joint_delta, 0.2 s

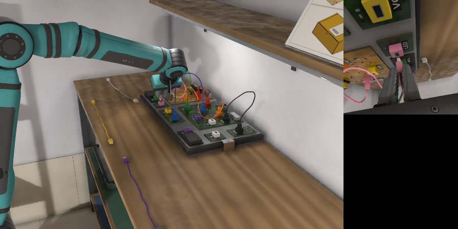R joints 10 10 100 46 67 -95, 787 25 81, 26 62 -74, -92 39 1, 10. Base. Camera -135 -1011 616, 63 66 -41, 72 -69 -1

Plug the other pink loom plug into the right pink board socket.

R508499502499505495498 B500500500
